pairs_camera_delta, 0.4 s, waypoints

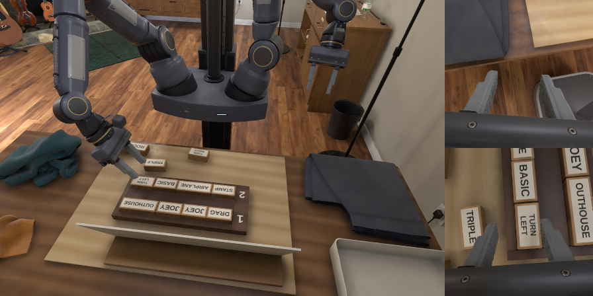R -243 54 725, 52 67 53, -12 67 -73, 50. L 305 -188 799, -20 95 23, -93 -26 26, 50. Base. Camera 629, 2 -73 -68

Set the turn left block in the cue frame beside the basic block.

R: position x=-21 y=-84 z=+4 rotation rx=+0.0 ry=+0.2 rz=+0.1 grip=+40 | L: position x=+0 y=+0 z=-1 rotation rx=+0.0 ry=-0.1 rz=-0.1 | base forward=+0 left=+1 turn_left=+0.1
